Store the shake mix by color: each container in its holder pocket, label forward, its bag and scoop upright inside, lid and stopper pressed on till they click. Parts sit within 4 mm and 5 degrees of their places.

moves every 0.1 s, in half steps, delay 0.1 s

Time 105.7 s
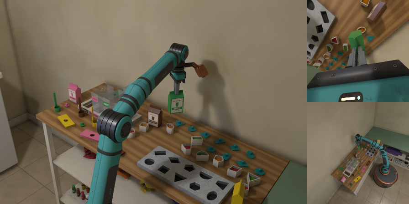C529 R534704644500600500466500594005

R362470569500474500500
R363470568500472500500
R363470568500472500500
R363470568502472501500
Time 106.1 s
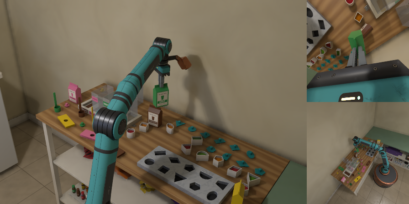C529 R513700655500600500453500588005

R363470568501472503500
R362470569501472503500
R362470569499474502500
R362470569500474500500
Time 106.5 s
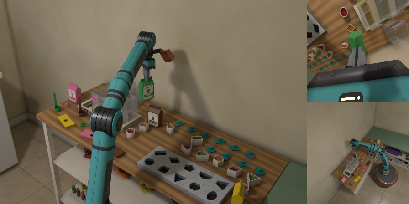C529 R492696666500600500441500580005

R363470568500474500500
R363470568502472501500
R365472569502472501500
R372480564502474501500
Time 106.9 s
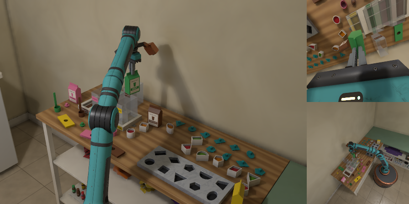C529 R474692675500600500431500573006

R383492558500478500500
R409514543499482502500
R435534530499488502500
R463542513
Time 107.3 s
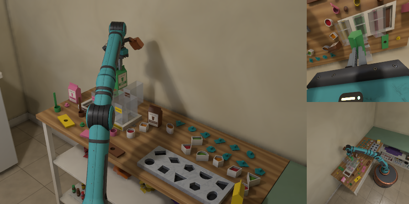C529 R454692686500600500422500563005

R481542505502496501500
R491528500
hold
R499502497500500500500
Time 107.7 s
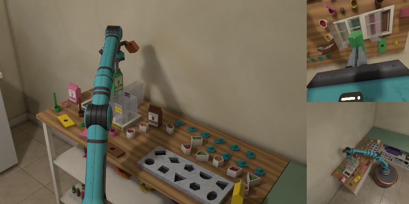C529 R451698687499600500420500561005

hold
hold
hold
hold
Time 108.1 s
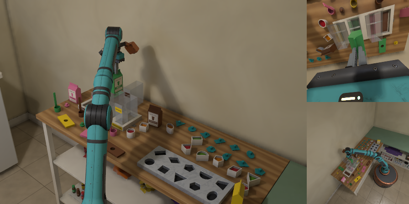C529 R451699687499600500420500561005

hold
R501496494
R502494492
hold
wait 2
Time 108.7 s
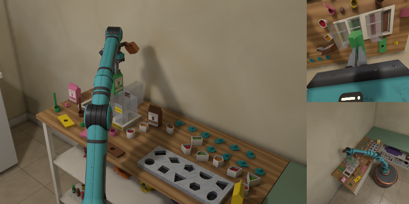C529 R451698687499600500420500561005

R497502496
R497506496
R497512496
R497518496
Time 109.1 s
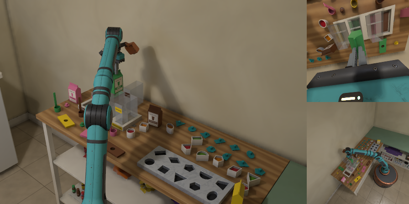C529 R451699686499600500420500561005

R497528496
R499538497
R499554497
R503566499
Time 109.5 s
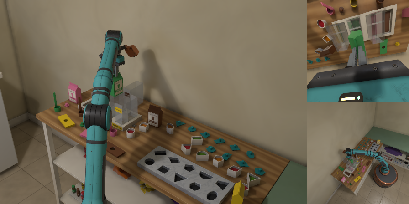C529 R451705687499600500420500561005

R503580499
R503588502
R502594501
R503594499
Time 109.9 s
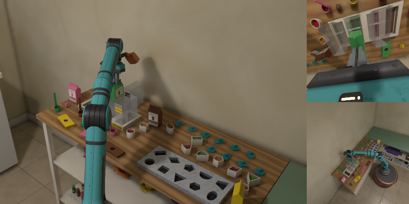C529 R451719687499600500420500561005

R499594497
R500590496
R497574496
R499554497
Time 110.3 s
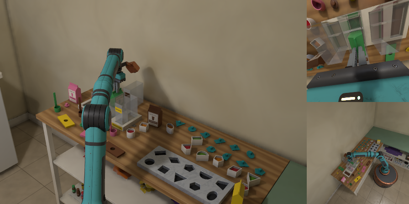C529 R452733687499600499420500561005

R499536497
R500524496
hold
R500504496
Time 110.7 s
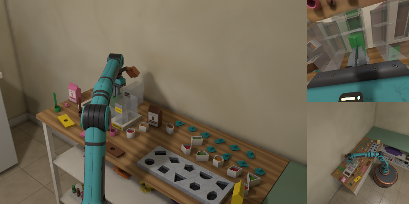C529 R452739687499600500420500561005

hold
hold
hold
R499498497500500500510
hold
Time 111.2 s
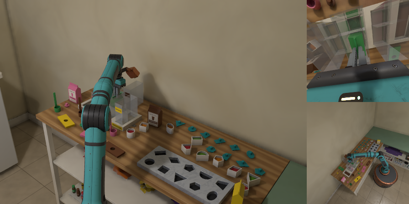C529 R452739687499600500420500561009

hold
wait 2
R499486497
R499470497
R499442497
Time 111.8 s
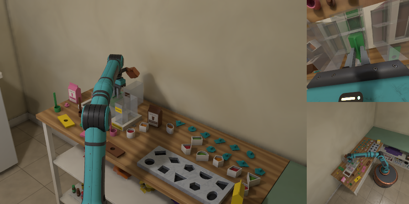C529 R452739687499600500420500561016

R502418492
R513406482
R525410464500498500504
R546426439
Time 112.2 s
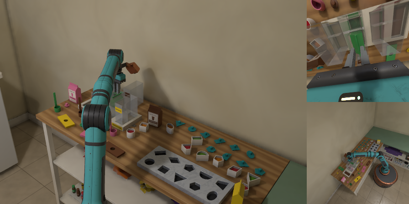C529 R452728686499600500420500561018

R563446416500496500500
R578468397500494500500
R589486387
R593498380500494500500
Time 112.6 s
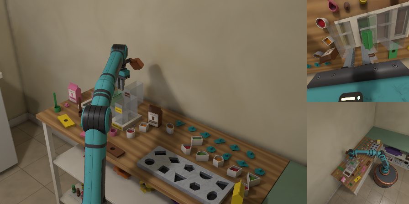C529 R462720675499600500419500559020

R596502378501494498500
R596504378501494498500
R595504377501494498500
R595506377498494499500
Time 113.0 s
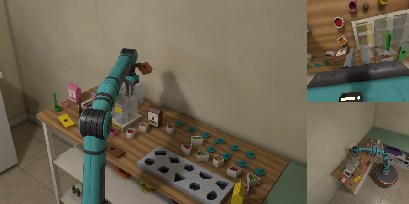C529 R475720659499600500418499557020

R595506377498494499500
R596506378498494499500
R596506378501494498500
R595506377501494498500
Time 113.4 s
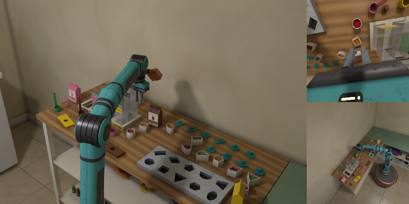C529 R491722639499600500416500554020

R595504377501494498500
R595506377500494500500
R596506378498494499500
R596506378498494499500
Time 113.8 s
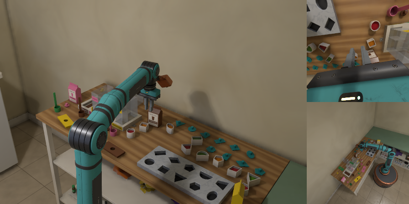C529 R504723623499600500414499551020

R596506378499494497500
R595506377501494498500
R595506377501494498500
R595504377500494500500
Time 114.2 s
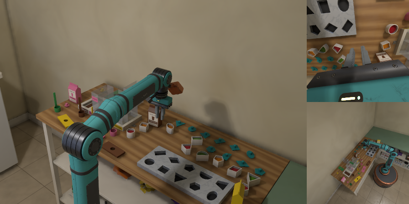C529 R521724603499600500412499548020

R596506379498494499500
R596506379498494499500
R596506378499494497500
R596506378499494497500
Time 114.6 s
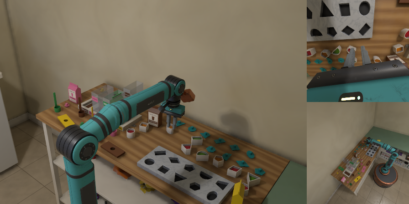C529 R536726585499600500411499545020

R596506378499494497500
R596506378498494499500
R596506379498494499500
R596506378498494499500
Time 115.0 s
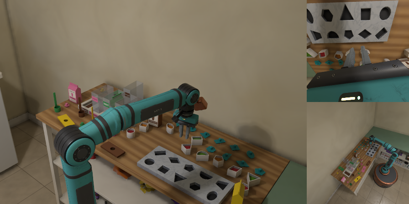C529 R550727566499600500410499543020

R596506379498494499500
R596506378498494499500
R598506379498494499500
R598506379498494499500
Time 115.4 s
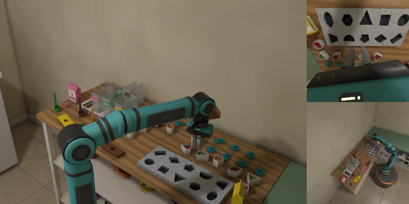C529 R565728548499600500408499540020

R596506379500494500500
R596506379500494500500
R596506379499494497500
R596506378499494497500
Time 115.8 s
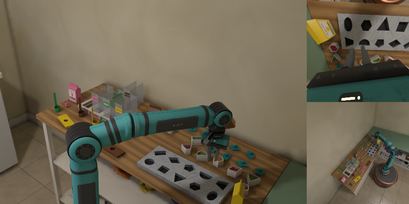C529 R580730530499600501407499537020

R596508379498494499500
R592506386
R583506398498496499500
R566504420498496499500
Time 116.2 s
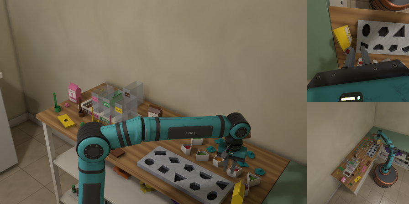C529 R594731513499600501406499534020

R544502442
R526500466
hold
hold
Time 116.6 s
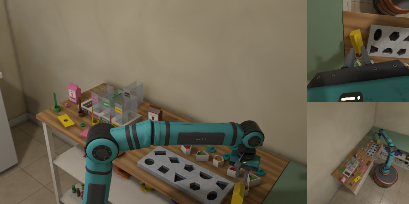C529 R602732504499600500405499533020

hold
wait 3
R496496503
R494498506
hold
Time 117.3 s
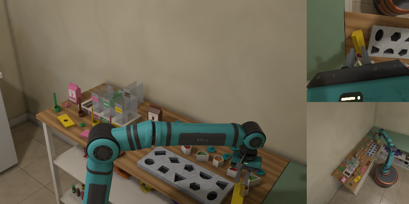C529 R602732503500600500405500533020

hold
hold
hold
R497506505
R497518510500498500500
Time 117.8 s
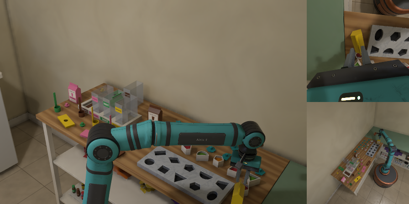C529 R602732504500600500405500533020

R498538512
R499552511
R497554505
R498544503
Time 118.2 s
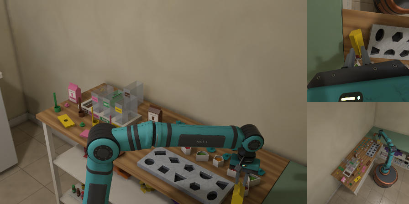C529 R602739505499600500405499532020

R497528501
R497512501
hold
R497498501501500498496
